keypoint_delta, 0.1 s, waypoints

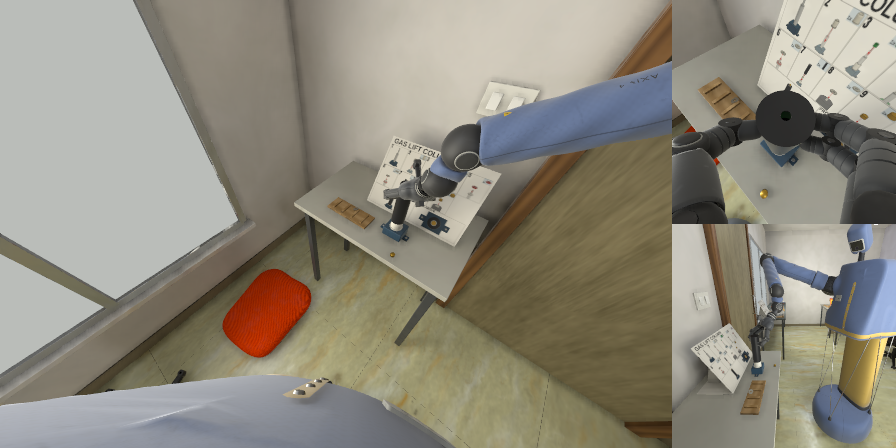R 239 518 602, 0 74 67, 100 -2 3, 43, tips 0 -35 160, 15 31 160, -15 30 160. Base. Camera 716, 0 74 67, 100 0 0

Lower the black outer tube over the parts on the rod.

R501516500513500499485501499t500513494i500490497m500490496 B500501500
